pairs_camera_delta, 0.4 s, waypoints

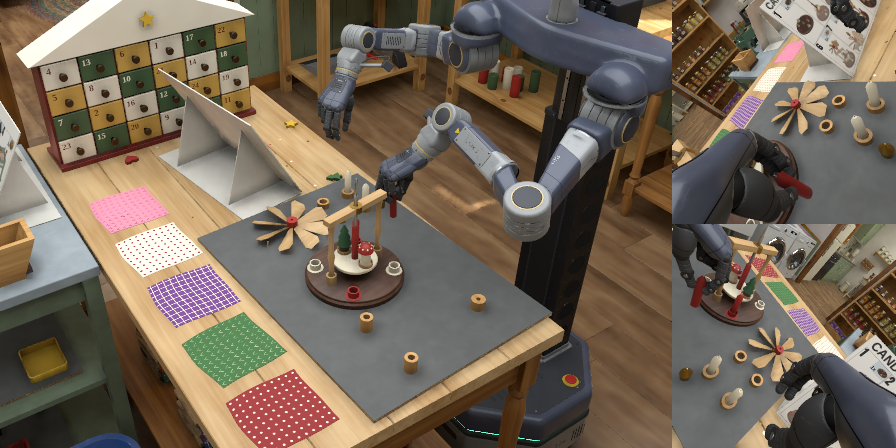R 11 -240 1976, 0 80 60, -51 51 -69, 36, tips 15 21 125, 23 72 125, 7 72 125, -10 40 66, -21 39 60. L 138 -67 1816, -1 80 60, 100 -4 7, 8, tips 16 -37 124, 24 -60 126, 6 -58 125, -10 -40 60, -21 -40 54. Base. Camera 1166, 0 -80 -60

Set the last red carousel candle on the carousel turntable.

R: position x=+0 y=+0 z=+0 thumb thumb_x=+0 thumb_y=+0 thumb_z=+0 ring ring_x=+0 ring_y=+0 ring_z=+0 little little_x=+0 little_y=+0 little_z=+0 | L: position x=+45 y=+37 z=-76 rotation rx=-0.3 ry=-5.2 rz=-4.0 grip=-8 thumb thumb_x=+1 thumb_y=-17 thumb_z=-7 index index_x=-2 index_y=+10 index_z=-4 middle middle_x=+0 middle_y=+8 middle_z=-4 ring ring_x=+0 ring_y=-1 ring_z=-4 little little_x=+0 little_y=+0 little_z=-2
